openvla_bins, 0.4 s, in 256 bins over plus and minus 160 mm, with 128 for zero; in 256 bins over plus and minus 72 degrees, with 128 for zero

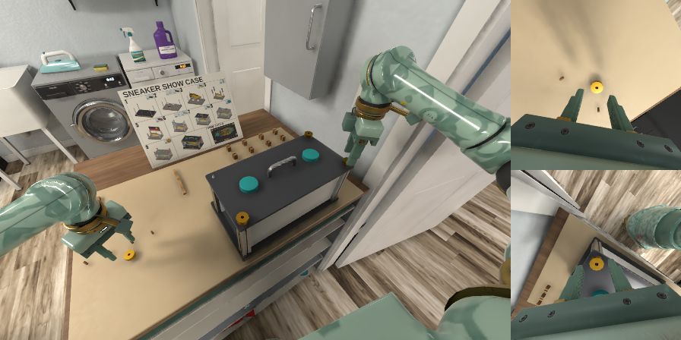R 256 -42 527, 0 71 70, -22 69 -69, 44. L -344 195 498, 0 71 70, -44 63 -64, 44. Base. Head -20 45. Camera 1416, 0 -71 -70

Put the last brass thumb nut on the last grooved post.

128 137 137 128 128 128 102 128 129 128 128 128 128 102 128 128 128 128 128
